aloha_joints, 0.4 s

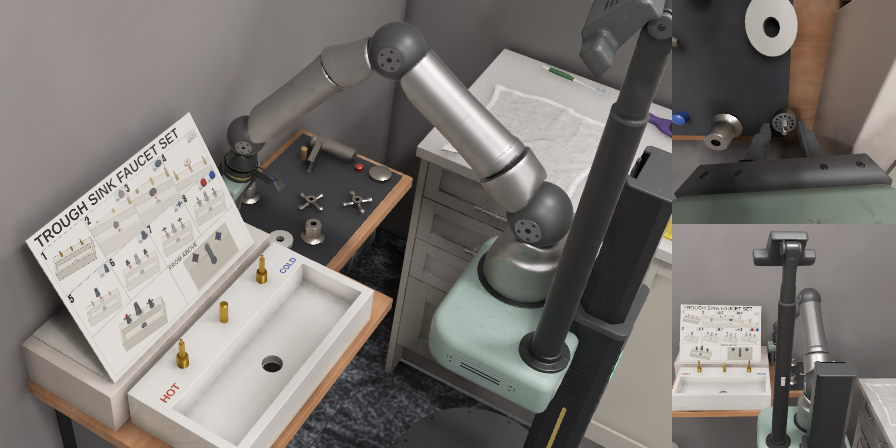R joints 0 49 14 91 -21 32 18, 641 104 45, 17 2 -99, -13 99 0, 38. Torso joints 539. Camera -207 1254 1382, 33 -64 -69, -85 -52 7
[-0.001, 0.860, 0.250, 1.590, -0.367, 0.562, 0.321, 0.35, 0.539]

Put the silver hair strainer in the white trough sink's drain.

[-0.002, 0.862, 0.248, 1.590, -0.368, 0.560, 0.322, 0.00, 0.539]
